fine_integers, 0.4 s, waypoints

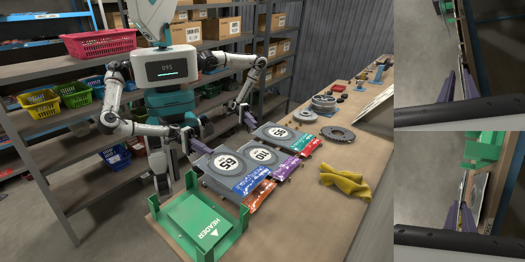R 510 94 82, 89 46 -2, -2 -1 -100, 10. L 276 421 33, 100 -5 -2, -2 -1 -100, 22. Base. Camera 1199 -107 610, -85 19 -50, 25 97 -7
50985,9352,8156,-14156,8580,-8413,1025,27644,42115,3291,-12068,12542,-12453,2232,0,0,0

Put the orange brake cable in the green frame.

53907,3399,12995,-13761,8873,-8976,31,32346,33196,3046,-12572,12738,-12485,2232,5,-3,-3
